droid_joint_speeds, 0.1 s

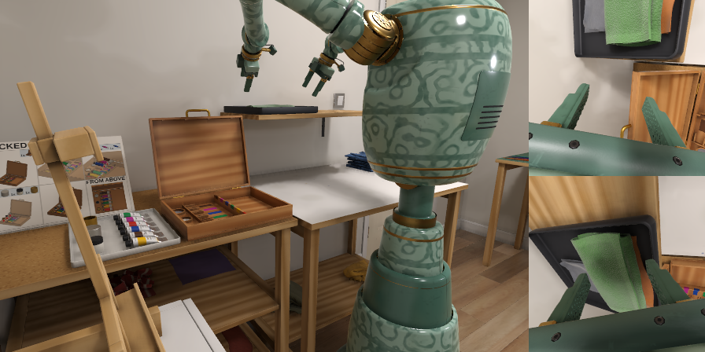R joints 114 25 -106 94 103 -72 6, 563 -59 445, 50 18 -85, -86 8 -50, 73. L joints 143 47 -147 107 92 -30 -38, 575 266 469, 70 -23 -67, -64 22 -74, 70. Torso joints 466. Base. Camera -522 945 397, 80 -56 -23, -57 -82 0

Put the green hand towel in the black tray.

[-0.28, 0.02, 0.27, -0.56, 0.68, 0.02, -0.74, 0.39, 0.00, 0.01, 0.00, 0.00, 0.01, 0.00, -0.01, 0.36, 0.000, 0.000, 0.000, 0.00]
